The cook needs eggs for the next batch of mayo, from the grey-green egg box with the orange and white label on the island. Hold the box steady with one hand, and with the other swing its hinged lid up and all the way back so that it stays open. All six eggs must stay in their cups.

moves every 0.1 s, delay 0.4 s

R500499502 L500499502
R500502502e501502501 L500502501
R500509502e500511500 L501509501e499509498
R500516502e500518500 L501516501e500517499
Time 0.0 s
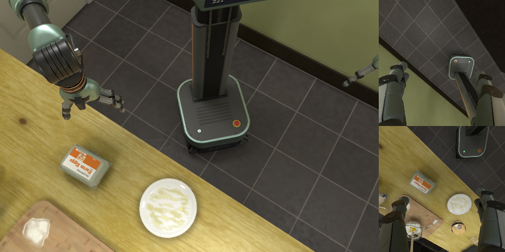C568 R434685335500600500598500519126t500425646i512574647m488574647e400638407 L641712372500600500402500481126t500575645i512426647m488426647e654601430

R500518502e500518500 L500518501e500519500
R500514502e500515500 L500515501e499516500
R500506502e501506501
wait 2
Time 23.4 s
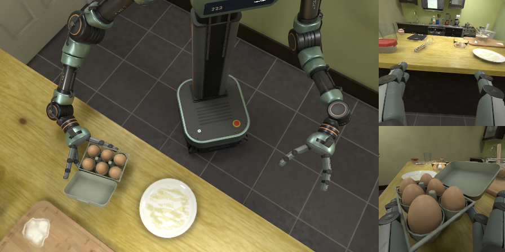C568 R407762318554516417417494445126t500414640i512602630m488540652e413705420 L589745303447525419416499555126t500575645i512426647m488426647e605734428

R488505502500504500500
R496506501
R500506501
R502505501
R501504502
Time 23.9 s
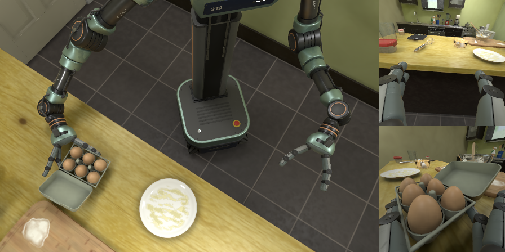C568 R393765318543517411410494456126t500414640i512602630m488540652e416707414 L589745303447525419416499555126t500575645i512426647m488426647e605734428

R501502502500501499500
hold
hold
hold
hold
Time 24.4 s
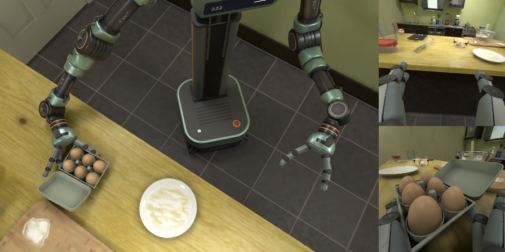C568 R393768318542516411410495456126t500414640i512602630m488540652e419709408 L589745303447525419416499555126t500575645i512426647m488426647e605734428

hold
R501499501 L501499501
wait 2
Rt500495496m500507500
Rt500491494m500522498
Rt500489491m500525496
R501499501500500500500t500491492m500521496 L501499501
Rt500497497m500506498
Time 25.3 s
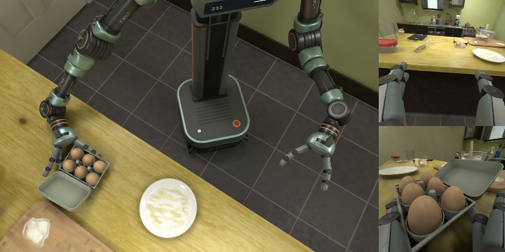C568 R393768318542516411410495457126t500414640i512602630m488541652e419710408 L590745303447525419416499555126t500575645i512426647m488426647e605734428

Rt500502502m500494501
Rt500505504m500481503
Rt500504504m500488503
Rm500495501
Rt500501501
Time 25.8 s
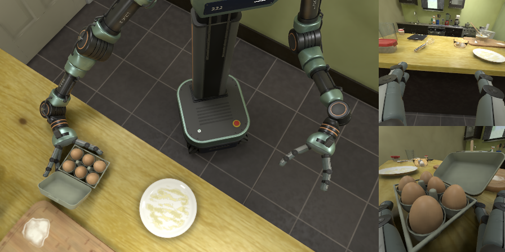C568 R393768318542516411410495457126t500403631i512602630m488563649e419710408 L590745303447525419416499555126t500575645i512426647m488426647e605734428

Rm500502500
Rt500502501
Rm500501500
hold
R502498501
Rt500499499
R502498502t500498499
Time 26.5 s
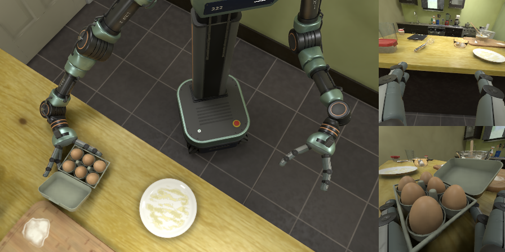C568 R393768318542516411410495457126t500409637i512602630m488552652e419710408 L590745303447525419416499555126t500575645i512426647m488426647e605734428

hold
Rt500500499m500501498
Rt500501500m500503497
R500498502m500504496
R498498504500501501500m500502497
R493497507501502501500
